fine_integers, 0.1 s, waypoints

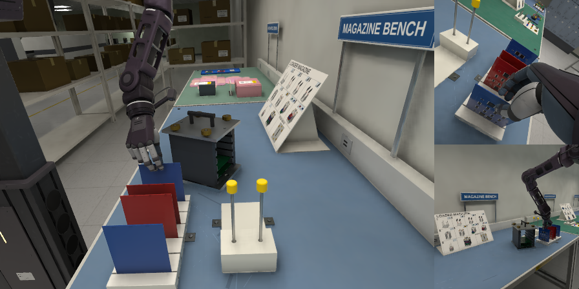R -145 -450 135, 0 -21 -98, -100 0 0, 13, tips 13 27 104, 20 52 105, 5 52 105, -9 34 55, -18 33 50. Base. Camera -647 -610 415, 90 3 -43, 1 -100 -6
-14507,-45007,13481,21124,-21067,2199,1271,1251,2679,10450,2009,5239,10514,506,5181,10493,-859,3424,5530,-1827,3323,4992,0,0,0

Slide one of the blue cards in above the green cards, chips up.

-14431,-44944,12844,21092,-21062,2334,1260,1242,2672,10450,2010,5233,10515,508,5174,10495,-860,3424,5542,-1806,3325,4996,-10,17,9
